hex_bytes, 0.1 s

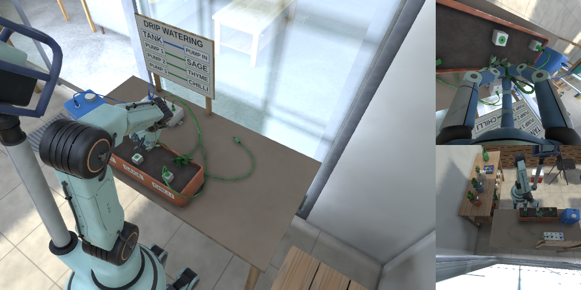R -287 838 722, -41 85 32, -59 -52 62, 10, tips 0 -15 147, 13 1 144, -11 3 144. Base. Camera 1855, 0 77 64, 100 0 0

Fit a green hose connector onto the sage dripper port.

8657E889D75681B73CFFF800800800800800800800800800800800800
